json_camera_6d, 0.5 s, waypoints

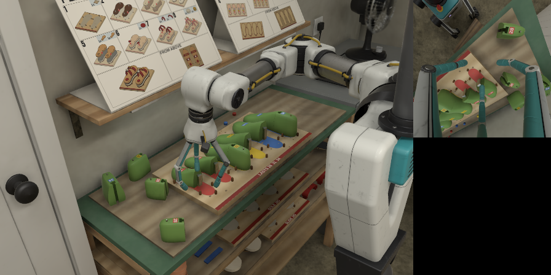R -19 115 1083, -2 81 58, -93 -23 28, 81, tips 0 -47 199, 41 24 199, -40 23 200. Base. Camera 785, -5 -85 -53
{"arm": {"position": [-0.019, 0.115, 1.083], "rotation": [-0.359, 0.537, -0.763, -0.933, -0.227, 0.279], "gripper": 0.081, "thumb": [0.000, -0.047, 0.199], "index": [0.041, 0.024, 0.199], "middle": [-0.040, 0.023, 0.200]}, "base": [0.000, 0.000, 0.000]}

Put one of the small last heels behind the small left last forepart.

{"arm": {"position": [-0.077, 0.163, 1.027], "rotation": [-0.851, 0.297, -0.432, -0.525, -0.465, 0.713], "gripper": 0.082, "thumb": [0.000, -0.048, 0.200], "index": [0.041, 0.024, 0.199], "middle": [-0.041, 0.023, 0.200]}, "base": [0.000, 0.000, 0.000]}
